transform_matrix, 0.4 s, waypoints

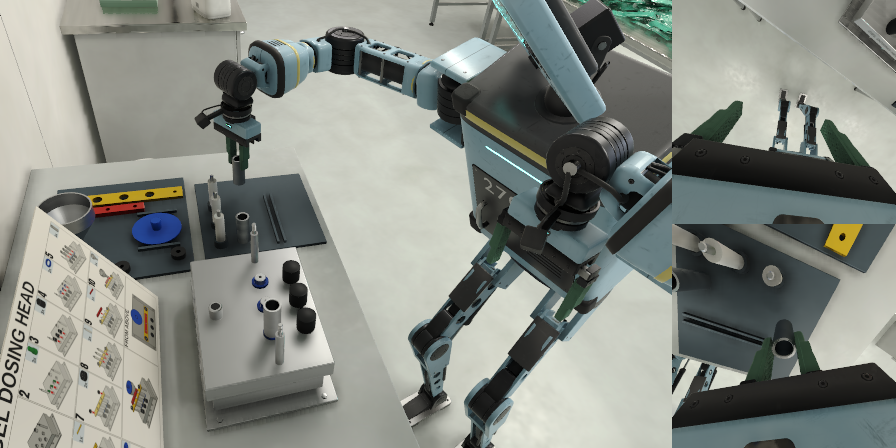R 451 -549 913, 2 0 -100, 28 -96 0, 29. L 361 175 1122, -1 0 -100, 0 -100 0, 110. Base. Camera 882 387 1612, -48 -59 -65, -82 57 8
right matrix: 0.960 0.279 0.017 0.451 0.279 -0.960 0.004 -0.549 0.018 0.001 -1.000 0.913; gripper: 0.029
left matrix: 1.000 0.001 -0.009 0.361 0.001 -1.000 0.002 0.175 -0.009 -0.002 -1.000 1.122; gripper: 0.110
base: 0.000 0.000 0.000

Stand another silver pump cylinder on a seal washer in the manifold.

right matrix: 0.961 0.278 0.009 0.455 0.278 -0.961 0.006 -0.402 0.010 -0.004 -1.000 0.961; gripper: 0.020
